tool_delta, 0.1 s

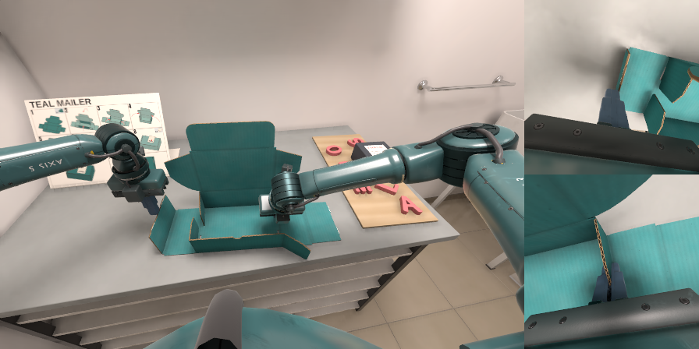R 45 486 379, -3 91 42, 100 0 7, 2. L -289 426 346, 0 100 -1, 100 0 7, 0. Base. Head -9 41. Camera 1358, 0 66 75, 100 0 0

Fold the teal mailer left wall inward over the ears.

R496499507500499499498 L497467506498500500500 B500500500
